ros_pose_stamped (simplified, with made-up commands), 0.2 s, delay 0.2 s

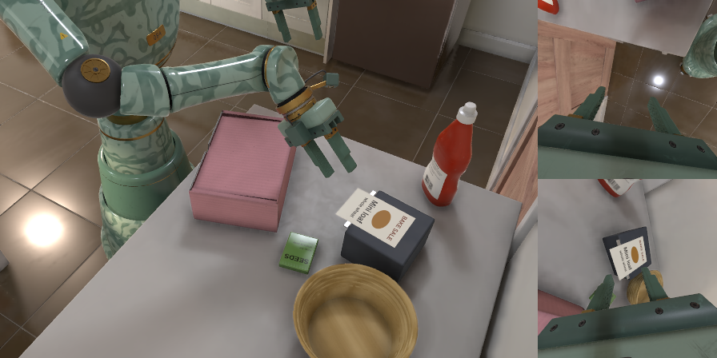R 626 -119 152, 70 -12 -71, 69 -12 71, 49. L 392 218 172, 36 -1 -93, -93 1 -36, 75. Base. Camera 797 -706 781, -31 59 -74, 88 47 0
right_pose: {position: {x: 0.6258, y: -0.1190, z: 0.1516}, orientation: {x: 0.708, y: 0.594, z: 0.248, w: 0.293}}
right_gripper: {position: 0.0491}
left_pose: {position: {x: 0.3922, y: 0.2182, z: 0.1717}, orientation: {x: -0.691, y: 0.699, z: -0.132, w: 0.129}}
left_gripper: {position: 0.0747}
base: {forward: 0.0000, left: 0.0000, turn_left: 0.000}

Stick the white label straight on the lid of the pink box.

right_pose: {position: {x: 0.6567, y: -0.1240, z: 0.0976}, orientation: {x: 0.706, y: 0.594, z: 0.251, w: 0.292}}
left_pose: {position: {x: 0.3922, y: 0.2179, z: 0.1718}, orientation: {x: -0.691, y: 0.699, z: -0.132, w: 0.129}}
base: {forward: 0.0000, left: -0.0002, turn_left: 0.000}
